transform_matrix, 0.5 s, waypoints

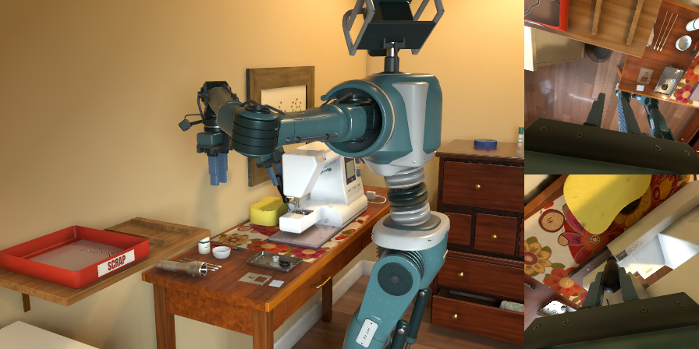R 518 -301 946, -29 -15 -95, -33 -91 24, 25. L 359 328 1095, 1 0 -100, 1 -100 0, 24. Base. Camera -365 1397 1382, 48 -85 -21, -87 -49 -2
right matrix: 0.900 -0.328 -0.289 0.518 -0.380 -0.913 -0.148 -0.301 -0.215 0.243 -0.946 0.946; gripper: 0.025
left matrix: 1.000 0.006 0.006 0.359 0.006 -1.000 -0.005 0.328 0.006 0.005 -1.000 1.095; gripper: 0.024
base: 0.000 0.000 0.000

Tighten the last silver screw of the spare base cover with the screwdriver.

right matrix: 0.927 0.234 -0.292 0.518 0.199 -0.969 -0.147 -0.300 -0.317 0.079 -0.945 0.943; gripper: 0.000
left matrix: 1.000 0.006 0.006 0.358 0.006 -1.000 -0.005 0.327 0.006 0.005 -1.000 1.095; gripper: 0.025
base: -0.001 0.000 0.000
